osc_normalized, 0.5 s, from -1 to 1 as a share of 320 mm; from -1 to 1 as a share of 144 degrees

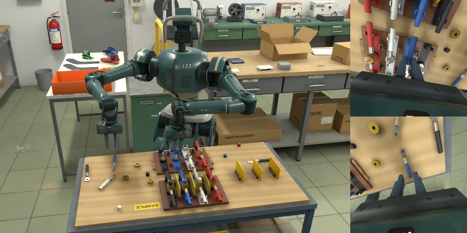R 542 -146 110, 0 0 -100, 43 -90 0, 26. L 467 152 107, 0 -2 -100, 53 -85 1, 13. Base. Camera 1666 626 903, -83 -34 -44, -38 93 0

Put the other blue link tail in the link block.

[0.010, 0.022, -0.217, 0.000, 0.000, 0.010, 0.53, 0.003, -0.005, -0.120, 0.000, 0.000, -0.007, 0.87, 0.000, 0.000, 0.000]
